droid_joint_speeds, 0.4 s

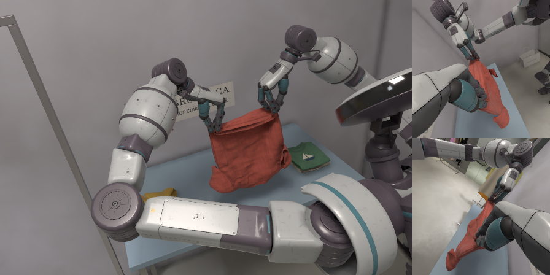R joints 111 31 -46 110 101 -93 -3, 584 3 460, 0 0 -100, 11 99 0, 0, tips 21 47 154, 30 62 155, 6 61 154. L joints 134 62 -78 104 128 -84 -37, 610 234 457, 0 0 -100, -5 100 0, 0, tips 22 -47 154, 31 -65 156, 6 -61 153. Torso joints 422. Base. Camera -309 608 1030, 80 -29 -53, -42 -90 -13

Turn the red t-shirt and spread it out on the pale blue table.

[0.02, 0.00, 0.01, 0.00, 0.01, -0.01, 0.02, 1.00, 0.000, 0.000, 0.000, 0.000, 0.000, 0.000, 0.000, 0.000, 0.000, 0.01, 0.00, 0.01, 0.01, 0.01, -0.01, 0.01, 1.00, 0.000, 0.000, 0.000, 0.000, 0.000, 0.000, 0.000, 0.000, 0.000, 0.000, 0.000, 0.000, 0.000]
